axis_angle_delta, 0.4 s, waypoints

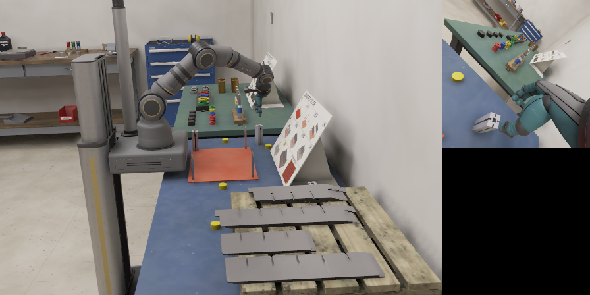R 495 284 927, 0 0 -100, 1 100 0, 46, tips 13 10 105, 20 68 106, 5 69 106. Base. Camera 284 -1712 1444, 2 95 -32, 100 -3 -3

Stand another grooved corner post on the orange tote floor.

position: -0.2 -0.9 -4.2; rotation: 0.00 0.01 1.00 21.7; gripper: 4.6; thumb: 0.0 0.0 0.0; index: 0.0 0.0 0.0; middle: 0.0 0.0 0.0
base: 0.0 0.0 0.0
